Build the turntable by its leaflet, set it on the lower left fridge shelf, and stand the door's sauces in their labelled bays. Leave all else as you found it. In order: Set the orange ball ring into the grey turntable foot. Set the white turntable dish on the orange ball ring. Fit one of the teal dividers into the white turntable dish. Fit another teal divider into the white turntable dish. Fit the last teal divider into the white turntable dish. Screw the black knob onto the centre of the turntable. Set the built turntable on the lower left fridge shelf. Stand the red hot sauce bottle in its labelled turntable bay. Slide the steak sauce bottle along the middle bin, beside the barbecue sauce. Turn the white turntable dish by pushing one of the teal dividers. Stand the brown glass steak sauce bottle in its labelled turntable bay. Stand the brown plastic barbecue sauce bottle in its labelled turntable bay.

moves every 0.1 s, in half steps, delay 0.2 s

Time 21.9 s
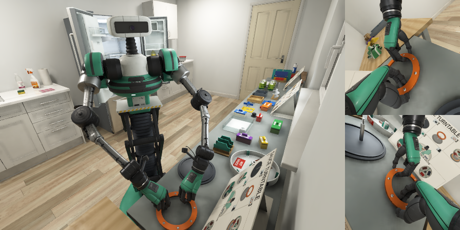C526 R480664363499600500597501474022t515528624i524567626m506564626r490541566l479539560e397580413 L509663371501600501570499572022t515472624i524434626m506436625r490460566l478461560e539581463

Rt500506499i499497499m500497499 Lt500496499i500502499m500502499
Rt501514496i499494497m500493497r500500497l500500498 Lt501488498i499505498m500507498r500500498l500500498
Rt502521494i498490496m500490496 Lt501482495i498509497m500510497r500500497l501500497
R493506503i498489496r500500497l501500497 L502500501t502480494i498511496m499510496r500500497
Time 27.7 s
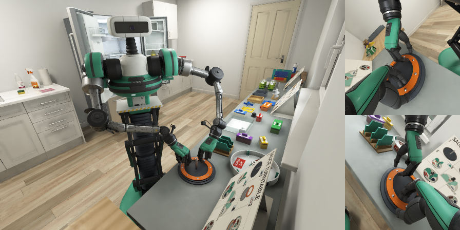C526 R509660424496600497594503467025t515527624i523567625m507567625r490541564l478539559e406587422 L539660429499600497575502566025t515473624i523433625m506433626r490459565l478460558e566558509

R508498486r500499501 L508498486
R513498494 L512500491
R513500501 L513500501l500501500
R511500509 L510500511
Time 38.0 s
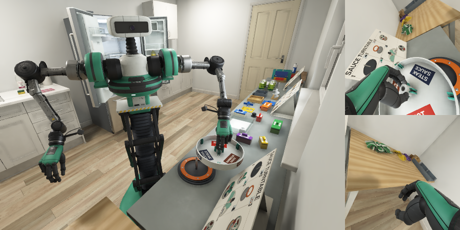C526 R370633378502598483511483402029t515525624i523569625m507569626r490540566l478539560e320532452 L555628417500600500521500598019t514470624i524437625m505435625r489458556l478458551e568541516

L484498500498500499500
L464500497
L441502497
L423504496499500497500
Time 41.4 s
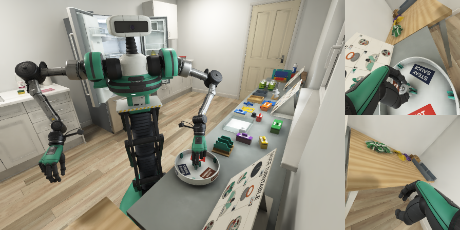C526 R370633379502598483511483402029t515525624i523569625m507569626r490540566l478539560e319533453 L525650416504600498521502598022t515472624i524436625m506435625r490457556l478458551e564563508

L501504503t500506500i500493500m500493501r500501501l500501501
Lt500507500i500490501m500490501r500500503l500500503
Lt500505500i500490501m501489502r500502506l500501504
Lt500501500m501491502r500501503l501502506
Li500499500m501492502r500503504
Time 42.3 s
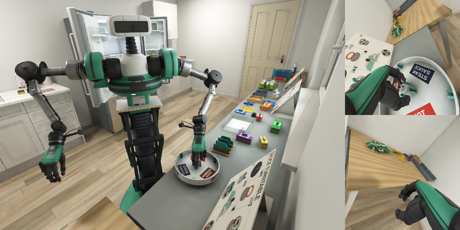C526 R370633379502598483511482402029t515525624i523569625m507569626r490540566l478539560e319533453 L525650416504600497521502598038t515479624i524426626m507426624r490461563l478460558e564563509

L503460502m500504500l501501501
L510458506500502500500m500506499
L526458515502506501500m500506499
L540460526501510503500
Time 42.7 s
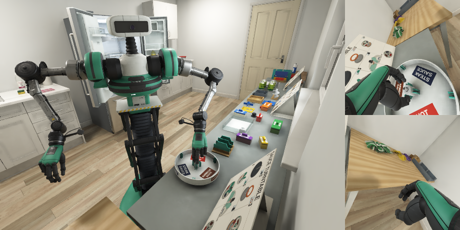C526 R370633378502598483511483402029t515525624i523569625m507569626r490540566l478539560e319533453 L526644416504600498521501598038t515479624i524428626m507423626r490460566l479461560e565560509

L559468542501514503500
L574478556502518501500
L577488555502518501500
L569494553501516503500
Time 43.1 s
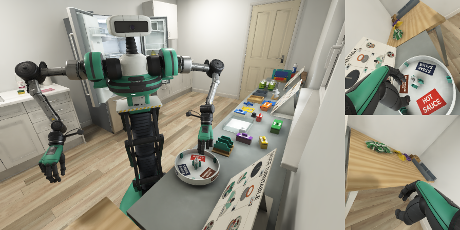C526 R370633378502598483511483402029t515525624i523569625m507569626r490540566l478539560e319533453 L536636423503600498529501596036t515479624i524428626m507428625r490460566l479461560e568547515

L564498550502516501500
L564502550502516501500e495474525
L564504552503518502500
L568504554501518503500
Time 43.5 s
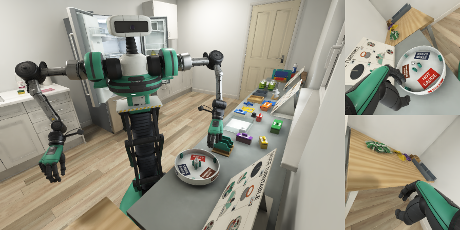C526 R370633379502598483511483402029t515525624i523569625m507569626r490540566l478539560e319533453 L552636434502600499540500591036t515479624i524428626m507428625r490460566l479461560e567534521

L569508560501518503500
L561510550499516502500
L544510536500512500500
L524506522502508501500
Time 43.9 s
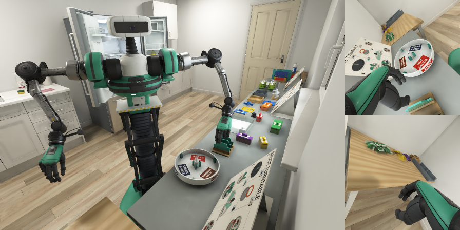C526 R370633379502598483511482402029t515525624i523569625m507569626r490540566l478539560e319533453 L566637446501600500552500586036t515479624i524428626m507428625r490460566l479461560e566531525

L510504511
L503500502
L500500500
hold
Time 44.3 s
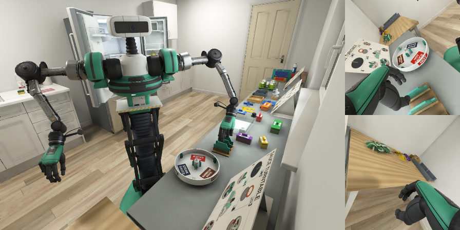C526 R370633379502598483511483402029t515525624i523569625m507569626r490540566l478539560e319533453 L571639450500600500556500583036t515479624i524428626m507428625r490460566l479461560e566532526

hold
L500502500i500501500m500501500
L498512503t500495500i500506500m500505500
L497524505m500505500
L496538507t500495500i500505500m500505500
L499546506498498499500t500497499i500503499m500502499
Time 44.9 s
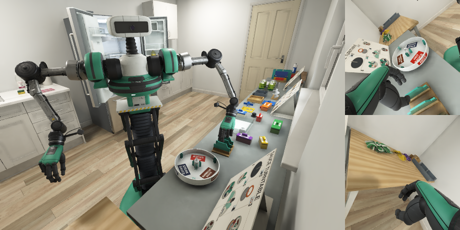C526 R370633379502598483511483402029t515525624i523569625m507569626r490540566l478539560e319533453 L571640451500600500556500583033t515477625i524430626m507429625r490460566l479461560e566532525

L498540503t501490497i499506498m500505498r500500498l500500498
L502528501t500499500i500501500m500501500r500500501l500500499
L499514502t500495499i500502500m500503500r500500499l500500499
Lt501492498i499504499m500504499r500500497l501500498
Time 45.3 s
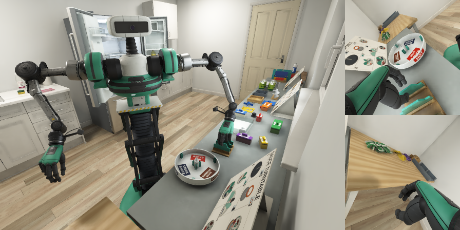C526 R370633379502598483511483402029t515525624i523569625m507569626r490540566l478539560e319533453 L570648452500600499555500583020t515470623i524437625m506435624r490460565l479461559e567537523

Lt500503501i500498501m500499501r500500501l500500501
Li500496501m500497501r500500502
Lt499504502i501500501m500501501
Lt500497501i500505500m500505500
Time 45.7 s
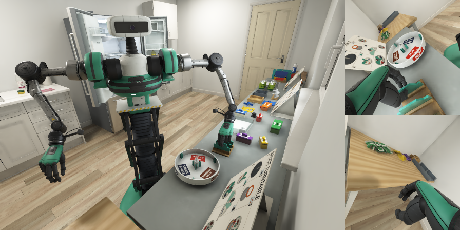C526 R370633379502598483511483402029t515525624i523569625m507569626r490540566l478539560e319533453 L570650452500600500555500583015t516467623i523437625m507437625r490460565l479461559e567538522

Lt500495500
Lt500494500i500506500m500505500
Lt500495500i500505500m500505500
Lt500495500i500506500m500505500
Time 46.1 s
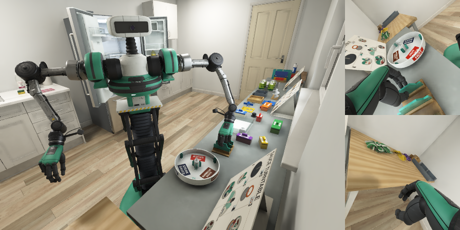C526 R370633379502598483511483402029t515525624i523569625m507569626r490540566l478539560e319533453 L570650452500600500555500583012t515467625i524440625m507440625r490460566l478461560e567538522

Lt500495500i500506500m500505500
Lt500499500i500503500m500501500
Lt500494498i499502499m499502499r500500499l501500499
Lt501491497i499503498m499502498r500500497l501500497
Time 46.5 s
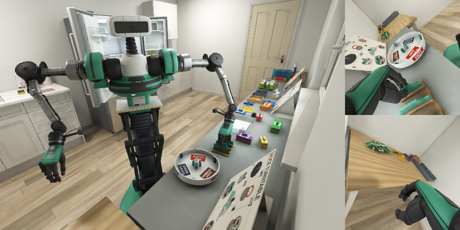C526 R370633379502598483511483402029t515525624i523569625m507569626r490540566l478539560e319533453 L570650452500600499555500583002t515462625i524446626m507446626r490460566l478461560e567538522

L500498500
L500482500t501491497i499506498m500505498r500500497l501500497
L498466499r500500497
L497458498r500500497l500500498
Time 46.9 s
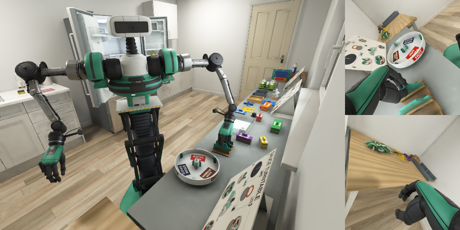C526 R370633379502598483511483402029t515525624i523569625m507569626r490540566l478539560e319533453 L570650452500600500555500583000t515461625i524446626m506446625r490460564l479461557e567538522

L487452495500502500500
L467442485500504500500r500499498l500499498
L446436477502506501500
L423442468502508501500
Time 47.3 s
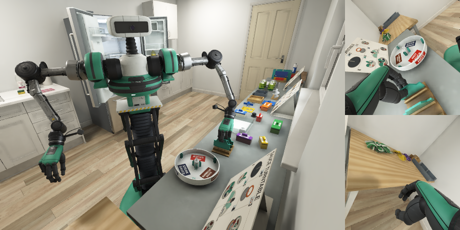C526 R370633379502598483511483402029t515525624i523569625m507569626r490540566l478539560e319533453 L569642451501600499556500583000t515461625i524447626m506446625r490460560l479461555e566533525

L409454462500510500500r500499498l500499499
L400468457500512500500
L397478455502512501500
L394488455502510501500
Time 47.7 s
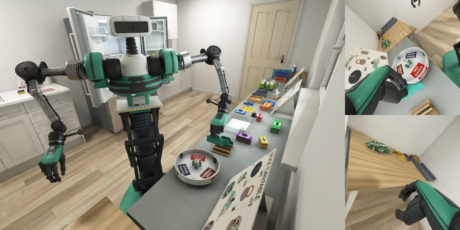C526 R370633379502598483511483402029t515525624i523569625m507569626r490540566l478539560e319533453 L554630445501600500560500580000t515461625i524447626m506446625r490459559l479460553e565527527

L397494455499510502500
L400498457499510502500
L405504460500510500500
L426514468500508500500
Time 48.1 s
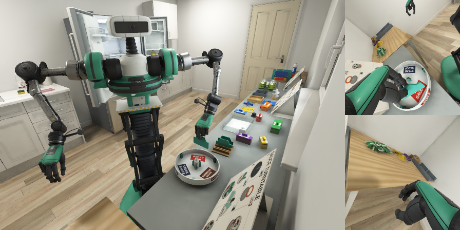C526 R370633379502598483511483402029t515525624i523569625m507569626r490540566l478539560e319533453 L532626435500600500567500575000t515461625i524447626m506446625r490459558l478459552e567533522

L449522476
L475528487500502500500
L489526496
L497518501
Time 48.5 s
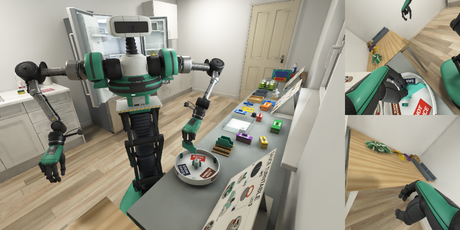C526 R370633378502598483511483402029t515525624i523569625m507569626r490540566l478539560e319533453 L514629428500600500571500571000t515461625i524447626m506446625r490459558l478459552e568548513

L500508500
hold
L500500500
hold
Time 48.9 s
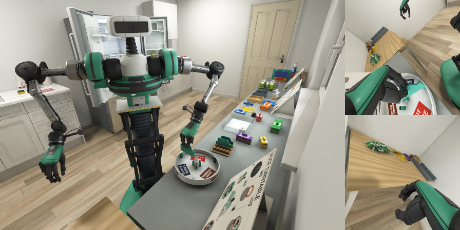C526 R370633379502598483511483402029t515525624i523569625m507569626r490540566l478539560e319533453 L514633428500600500571500570000t515461625i524447626m506446625r490459558l478459552e568550512

hold
L502502497495498501500
L503506495491494504500
L502512497493494503500
L501514498
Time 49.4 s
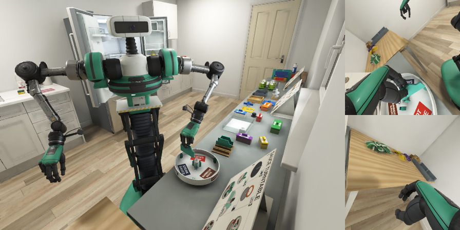C526 R370633379502598483511483402029t515525624i523569625m507569626r490540566l478539560e319533453 L514633427500600498571501571000t515461625i524447626m506446625r490459558l478459552e568550513

L500516500
L500520500
L500528500
L500534500
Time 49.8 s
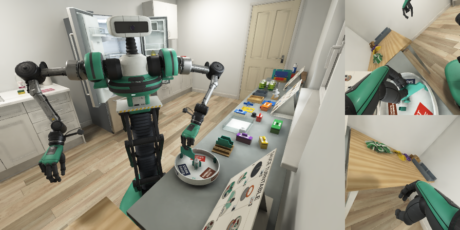C526 R370633379502598483511483402029t515525624i523569625m507569626r490540566l478539560e319533453 L514636427499600496569504572000t515461625i524447626m506446625r490459558l478459552e568551513

L500534500
L500528500
L502518501
L500510500
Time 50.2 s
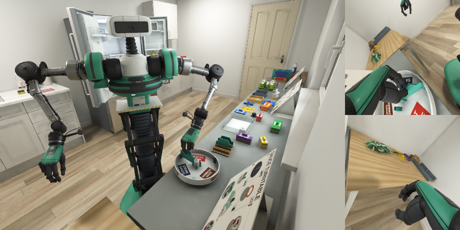C526 R370633379502598483511483402029t515525624i523569625m507569626r490540566l478539560e319533453 L514643427498600496569504572000t515461625i524447626m506446625r490459558l478459552e567555511

hold
hold
hold
Lt501496499i499503499m500502499
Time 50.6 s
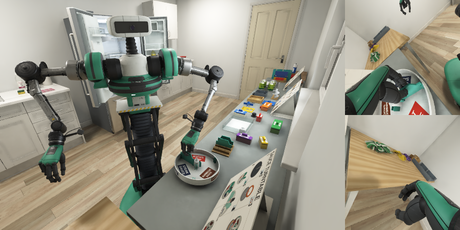C526 R370633379502598483511483402029t515525624i523569625m507569626r490540566l478539560e319533453 L514645427499600495569504572000t515461625i524447626m506446625r490459558l478459552e566556511

Lt500499500i500501500m500501500
Lt500501500i500499500m500499500
Lt500501500i500498500m500498500
Lt500502500i500497500m500497500
Lt500503500i500497500m500497500
Lt500508500i500491500m500492500r500500502l500501502
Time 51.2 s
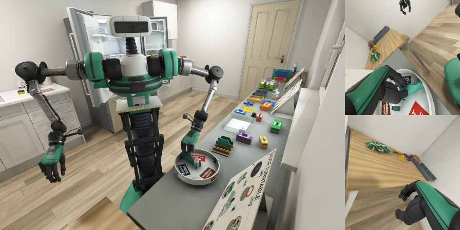C526 R370633379502598483511483402029t515525624i523569625m507569626r490540566l478539560e319533453 L514645427499600496569504572004t515463625i524445626m506445626r490459558l478459552e566556511

Li500491500m500491500r500501504l501502503
Lm500494500l500501505
hold
Lr500500502l500500503
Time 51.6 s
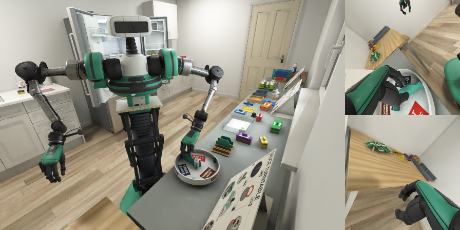C526 R370633379502598483511483402029t515525624i523569625m507569626r490540566l478539560e319533453 L514645427499600496569504572020t515471625i524436626m506436626r490459561l479461555e566556511

hold
Lr500500502
Lr500500502l500500501
L502488501
L502470501r500500502
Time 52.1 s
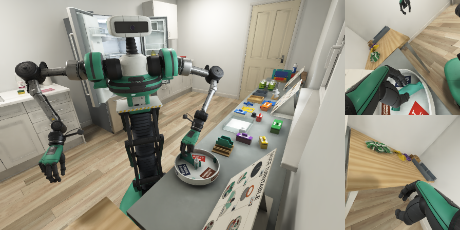C526 R370633379502598483511483402029t515525624i523569625m507569626r490540566l478539560e319533453 L514645427499600496569504572022t515472625i524435626m506435626r490460564l478461559e566556511

L505460503
L509462508
L527466516500498500500
L549470527500496500500
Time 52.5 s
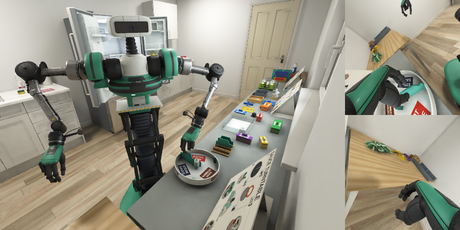C526 R370633379502598483511483402029t515525624i523569625m507569626r490540566l478539560e319533453 L515639427499600496569504572022t515472625i524435626m506435626r491460566l478461559e567553512

L568480538502494501500
L582490546503492499500
L590498552503492499500
L593500551503492499500
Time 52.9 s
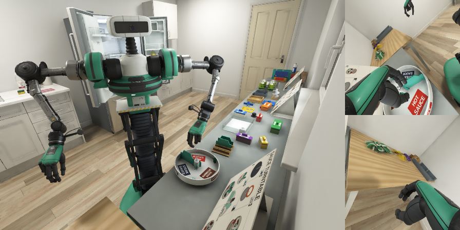C526 R370633379502598483511483402029t515525624i523569625m507569626r490540566l478539560e319533453 L527634434499600496566504575022t515472625i524435626m506435626r490460566l478461559e568541518

L594502549503492499500
L591504550502494501500
L590506552500492500500
L592508553501492498500
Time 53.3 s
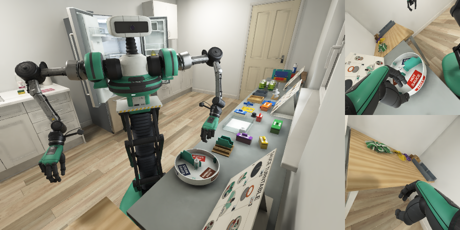C526 R370633379502598483511483402029t515525624i523569625m507569626r490540566l478539560e319533453 L547635445500600498562502579022t515472625i524435626m506435626r490460566l478461559e566529524

L589510550503494499500
L582510546503494499500
L566510537503494499500
L546510528
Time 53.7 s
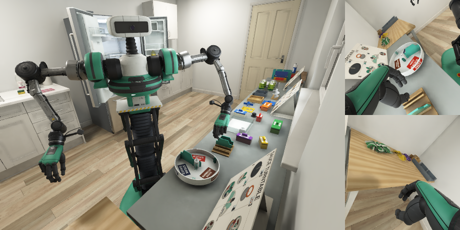C526 R370633379502598483511483402029t515525624i523569625m507569626r490540566l478539560e319533453 L566637456500600499558501582022t515472625i524435626m506435626r490460566l478461559e565527528

L527506516500498500500
L514502508
hold
hold
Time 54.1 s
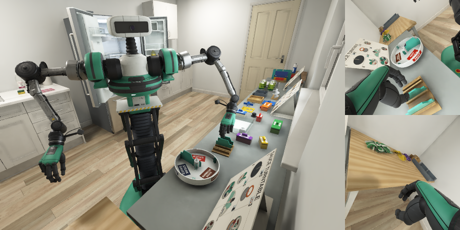C526 R370633379502598483511483402029t515525624i523569625m507569626r490540566l478539560e319533453 L575639461500600499555501583022t515472625i524435626m506435626r490460566l478461559e565527529

hold
L503512499501500498500
L505528496501498498500
L505544496
L504550498
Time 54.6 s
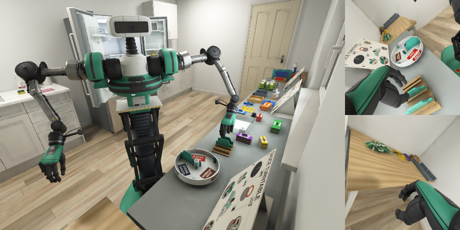C526 R370633379502598483511483402029t515525624i523569625m507569626r490540566l478539560e319533453 L575640461500600500555500583022t515472625i524435626m506435626r490460566l478461559e565528528

L503542499
L500528500
hold
L500502500
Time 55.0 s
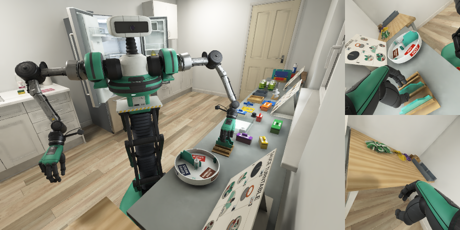C526 R370633378502598483511483402029t515525624i523569625m507569626r490540566l478539560e319533453 L576650460500600500555500584022t515472625i524435626m506435626r490460566l478461559e567535524

hold
hold
L500500500t500495500i500505500m500503500
Lt500493500i500507500m500506500
Lt500493500i499507500
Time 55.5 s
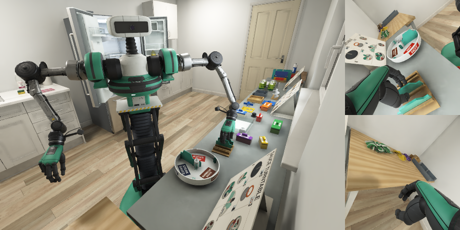C526 R370633379502598483511483402029t515525624i523569625m507569626r490540566l478539560e319533453 L576651460501600500555500584022t515472625i524435626m506435626r490460566l478461559e567536524

Lt500494499i499508499m500506499
Lt500494499i500507499m500506499
Lt500495500i500506500m500505500
Lt500501500i500501500m500504500
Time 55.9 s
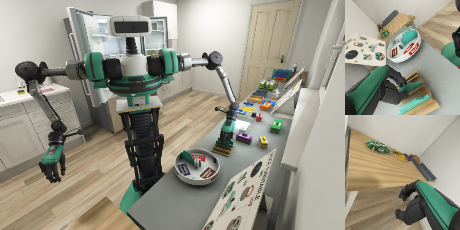C526 R370633379502598483511483402029t515525624i523569625m507569626r490540566l478539560e319533453 L576651460501600500555500584007t515464625i524443626m506441625r490460566l478461559e567536524

Lt500499499i499502499m499500500
Lt500494498i499505498m500501499r500500499
Lt501488497m500502499r500500497l501500497
hold
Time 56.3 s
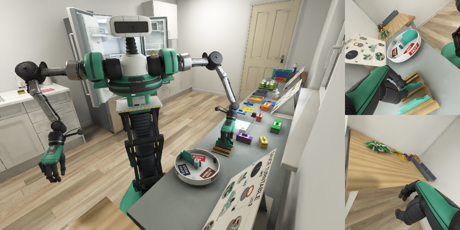C526 R370633379502598483511483402029t515525624i523569625m507569626r490540566l478539560e319533453 L576651460501600500555500584002t515464625i523448626m506446625r490460566l478461559e567536524

Lt501490497r500500497
Lr500500497l501500498
Re498500499 Ll500500498e498508508
L499502502r499500497l500500498
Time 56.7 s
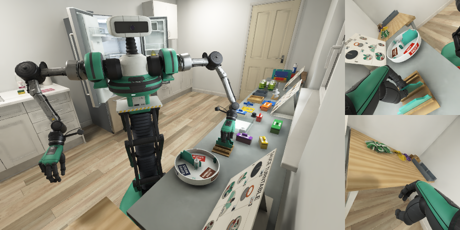C526 R370633379502598483511483402029t515525624i523569625m507569626r490540566l478539560e319533453 L576651460501600500555500584000t515463625i524449626m506447625r491460563l479461557e567536524

hold
Re498500499 L498502503502500501500r500499498l500499498e498508508
Le496510507
hold
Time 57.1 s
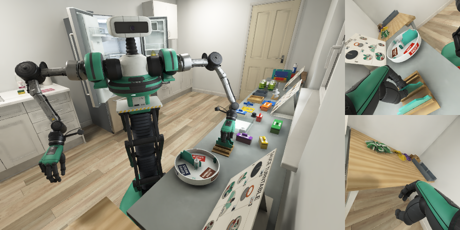C526 R370633379502598483511483402029t515525624i523569625m507569626r490540566l478539560e319533453 L576651460501600500555499584000t515463625i524449626m506447625r490460559l479461554e566537525

Re498500499 L499492502r499499499l500499499e495502513
L497476501e491496523
L498464496499498502500e491490527
L498460499
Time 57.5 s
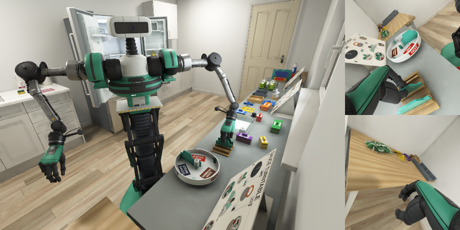C526 R370633378502598483511483402029t515525624i523569625m507569626r490540566l478539560e319533453 L576650460501600501555499583000t515463625i524449626m506447625r490459558l478459553e566538527

L488452488500492500500
L479442476500484500500i500501499m499503498r500499500
L468440460500476500500
L458444449500470500500
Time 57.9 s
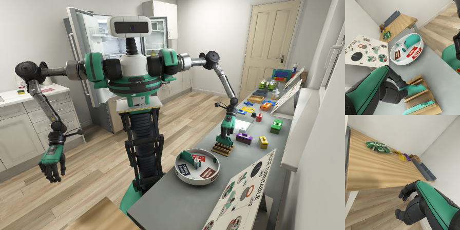C526 R370633379502598483511483402029t515525624i523569625m507569626r490540566l478539560e319533453 L575641459501600501552499585000t514463625i524449626m506446625r490458558l478459552e563535533

L452458444501466498500
L454472445501464498500
L457482447500468500500e510484476
L460488453499472502500e510498476
